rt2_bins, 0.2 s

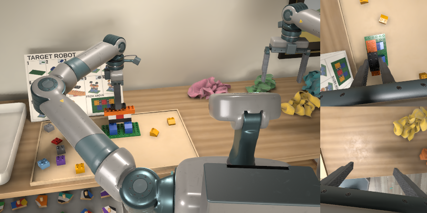R 654 -260 259, 0 0 -100, 0 -100 0, 128. L 632 391 135, 0 0 -100, -98 -22 0, 31. Base. Camera -571 167 859, 85 3 -52, 5 -100 1

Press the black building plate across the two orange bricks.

0 128 128 128 128 128 128 0 128 126 125 128 128 128 212 128 128 128
